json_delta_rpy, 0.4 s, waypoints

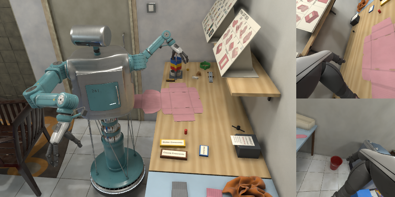R 682 -133 293, 22 21 -95, 72 -69 2, 96, tips 15 -17 120, 21 110 123, 4 111 122. L -245 592 253, -12 21 -97, -79 -61 -4, 96, tips 15 17 120, 21 -107 124, 3 -111 123. Base. Camera 1429 122 988, -84 10 -53, 15 99 -5

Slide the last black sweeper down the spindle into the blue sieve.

{"right": {"position": {"x": -0.3, "y": -0.3, "z": 0.2}, "thumb": {"thumb_x": 0.1, "thumb_y": -0.2, "thumb_z": -0.1}, "index": {"index_x": 0.3, "index_y": 1.0, "index_z": -1.7}, "middle": {"middle_x": 0.1, "middle_y": 0.0, "middle_z": -0.1}}, "left": {"position": {"x": 16.3, "y": 6.0, "z": -5.0}, "thumb": {"thumb_x": 0.0, "thumb_y": -7.0, "thumb_z": 4.0}, "index": {"index_x": 0.0, "index_y": 8.0, "index_z": 2.0}, "middle": {"middle_x": 1.0, "middle_y": 7.0, "middle_z": 3.0}}, "base": {"forward": 0.4, "left": 0.0, "turn_left": 0.0}}
